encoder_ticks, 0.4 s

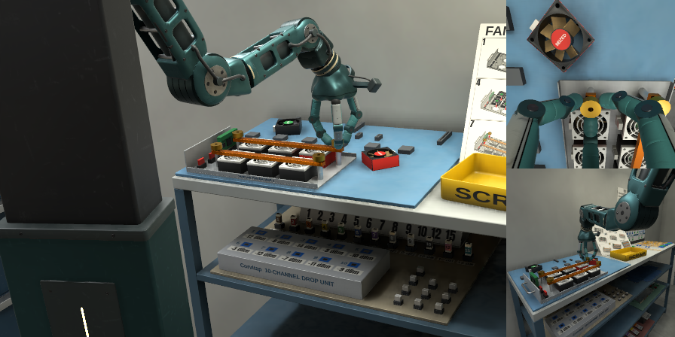R joints 31 20 82 -12 -64 -162, 483 -264 951, 0 0 -100, -68 73 0, 24, tips 0 -20 152, 18 10 152, -17 10 152. Torso joints 834. Base. Camera -959 -509 1444, 90 27 -35, 25 -96 -11
2398,2278,2982,1914,1321,201,24,0,-20,152,18,10,152,-17,10,152,834,0,0,2048

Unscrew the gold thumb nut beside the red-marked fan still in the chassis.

2339,2354,2856,1636,1126,749,30,0,-23,151,20,12,152,-20,12,151,834,0,0,2048
